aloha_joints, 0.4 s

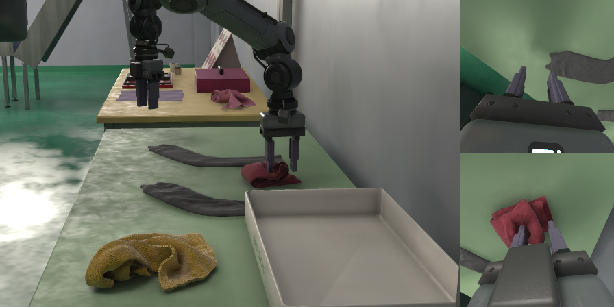R joints 87 16 -124 51 -60 18 52, 622 -229 837, 0 0 -100, 98 -19 0, 44. L joints 105 43 -126 115 -63 0 -1, 421 237 917, 0 0 -100, 35 -94 0, 44. Torso joints 438. Base. Camera -27 -1698 1260, 33 91 -24, 94 -34 0
[1.838, 0.753, -2.191, 2.011, -1.100, -0.002, -0.017, 0.47, 1.514, 0.279, -2.160, 0.893, -1.043, 0.316, 0.913, 0.47, 0.438, 0.000, 0.000, 0.000]

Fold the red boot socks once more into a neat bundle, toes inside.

[1.837, 0.751, -2.190, 2.011, -1.099, -0.002, -0.015, 0.47, 1.571, 0.336, -2.131, 1.002, -1.083, 0.287, 0.935, 0.89, 0.438, 0.000, 0.000, 0.000]
